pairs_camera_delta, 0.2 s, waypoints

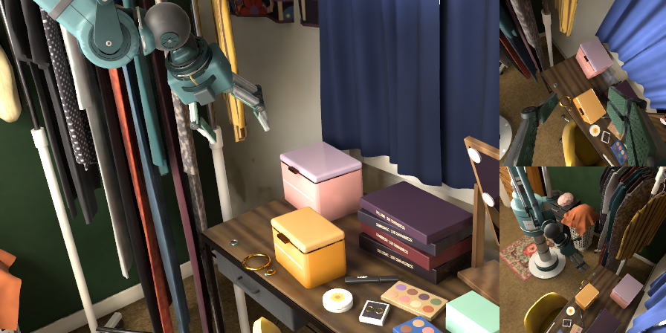R -28 -88 1284, 39 53 76, 91 -31 -26, 112. Camera 1560, -12 -91 -40

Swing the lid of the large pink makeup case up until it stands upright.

position x=+32 y=-6 z=+52 rotation rx=-2.5 ry=-3.6 rz=-6.1
